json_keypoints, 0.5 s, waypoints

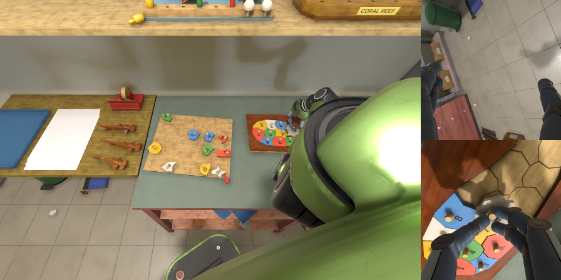R 370 -705 68, -6 0 -100, -100 -6 6, 3, tips 0 -10 146, 12 13 148, -12 7 146. L 189 525 3, 59 14 -80, -72 -36 -60, 126, tips 0 75 145, 12 -74 147, -12 -74 147. Base. Head -32 56. Camera 92 -39 819, 47 -30 -83, -53 -85 0
{"right": {"points": [377.1, -704.7, 187.6, 381.2, -704.1, 67.1, 358.7, -705.5, 68.5], "thumb": [0.0, -9.8, 146.0], "index": [11.5, 12.7, 147.8], "middle": [-11.5, 7.1, 146.1]}, "left": {"points": [117.7, 508.4, 98.2, 136.0, 498.9, -40.8, 241.2, 550.9, 46.3], "thumb": [0.0, 75.2, 145.4], "index": [11.5, -74.1, 146.5], "middle": [-11.5, -74.1, 146.5]}, "base": [0.0, 0.0, 0.000], "head": [-0.557, 0.977]}

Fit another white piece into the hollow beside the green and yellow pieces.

{"right": {"points": [375.7, -704.3, 180.7, 379.2, -704.8, 60.3, 359.3, -706.1, 61.4], "thumb": [0.0, -5.9, 144.3], "index": [11.5, 7.0, 146.0], "middle": [-11.5, 7.6, 146.1]}, "left": {"points": [117.8, 508.6, 98.2, 136.0, 498.9, -40.8, 241.2, 551.0, 46.2]}, "base": [0.1, 0.0, 0.000]}
